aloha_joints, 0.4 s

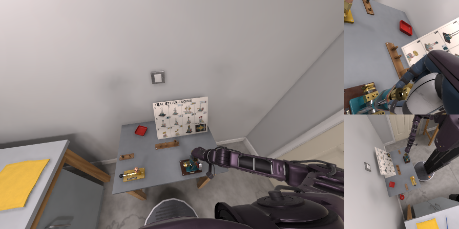R joints 14 67 -61 123 24 -36 32, 332 -180 194, 0 0 -100, 79 62 0, 9, tips 12 24 104, 14 54 106, 6 38 53, -8 35 47, -18 35 43. Torso joints 870. Base. Camera 127 -17 829, 66 -11 -75, -17 -99 0
[0.240, 1.164, -1.061, 2.139, 0.413, -0.620, 0.553, 0.11, 0.012, 0.024, 0.104, 0.014, 0.054, 0.106, 0.006, 0.038, 0.053, -0.008, 0.035, 0.047, -0.018, 0.035, 0.043, 0.870, 0.000, 0.000, 0.000]

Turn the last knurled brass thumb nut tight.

[0.727, 1.184, -1.500, 1.952, 1.426, -0.491, -0.725, 0.14, 0.012, 0.023, 0.104, 0.013, 0.056, 0.106, 0.006, 0.037, 0.059, -0.008, 0.033, 0.050, -0.018, 0.034, 0.044, 0.870, 0.000, 0.000, -0.001]
